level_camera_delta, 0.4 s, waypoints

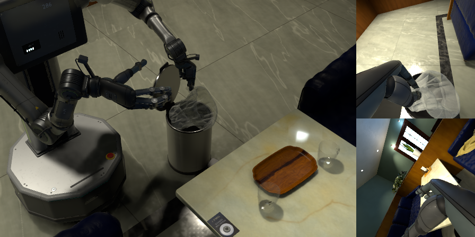R -86 831 1030, 83 -3 55, 55 15 -82, 114, tips 18 -13 147, 25 124 148, 5 125 149, -15 125 145, -33 123 122. L 40 1402 1656, 7 92 -39, -33 -35 -88, 0, tips 18 -46 147, 20 -64 149, 8 -52 82, -12 -49 72, -25 -48 66. Camera 1945, -1 70 72, 100 2 0

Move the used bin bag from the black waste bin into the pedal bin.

R500500500500500500500 L483600509514469525500t501498499i501503499m500500500r500500500l500500500
